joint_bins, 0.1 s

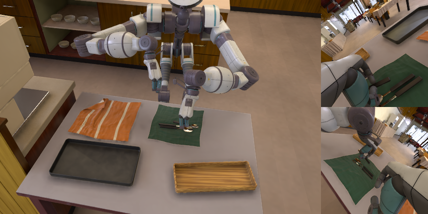R joints 117 58 -67 130 -117 85 -121, 659 -164 130, 0 1 -100, 98 18 0, 13, tips 24 35 133, 26 82 135, 9 54 93. L joints 104 24 -58 95 42 -87 45, 861 -16 55, 0 0 -100, -98 20 0, 0, tips 23 -42 133, 27 -71 135, 9 -55 79. Torso joints 267. Base. Camera 1760 -144 997, -74 0 -67, -1 100 2

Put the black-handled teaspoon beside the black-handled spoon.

128 128 128 128 128 128 128 29 128 128 128 128 128 128 128 128 128 127 124 126 129 123 124 137 0 128 128 128 128 128 128 128 128 128 128 128 128 128
